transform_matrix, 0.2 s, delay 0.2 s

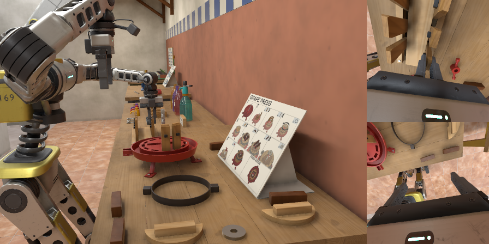R 260 -270 372, 0 0 -100, 0 -100 0, 110. L 398 377 117, 0 0 -100, 100 1 0, 11. Base. Camera 349 -1135 445, 13 97 -22, 99 -14 -3
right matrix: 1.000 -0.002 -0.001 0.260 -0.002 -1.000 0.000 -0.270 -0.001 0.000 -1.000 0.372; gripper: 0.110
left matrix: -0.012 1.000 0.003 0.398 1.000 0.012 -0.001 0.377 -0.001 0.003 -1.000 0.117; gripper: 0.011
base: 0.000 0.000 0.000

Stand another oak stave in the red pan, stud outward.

left matrix: -0.011 1.000 0.005 0.397 1.000 0.011 -0.002 0.376 -0.002 0.005 -1.000 0.142; gripper: 0.000
